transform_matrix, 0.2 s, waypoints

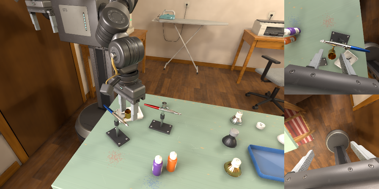R 383 49 1126, 0 0 -100, 0 -100 0, 110. L 592 603 946, 0 0 -100, -41 -91 0, 50. Camera 955 801 1292, -77 -32 -55, -39 92 2
right matrix: 1.000 0.000 0.000 0.383 0.000 -1.000 -0.001 0.049 0.000 0.001 -1.000 1.126; gripper: 0.110
left matrix: 0.910 -0.414 0.001 0.592 -0.414 -0.910 -0.002 0.603 0.002 0.001 -1.000 0.946; gripper: 0.050

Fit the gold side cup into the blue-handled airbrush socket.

right matrix: 1.000 0.001 0.000 0.383 0.001 -1.000 0.000 0.049 0.000 0.000 -1.000 1.126
left matrix: 0.910 -0.414 0.001 0.591 -0.414 -0.910 0.001 0.604 0.000 -0.001 -1.000 0.981
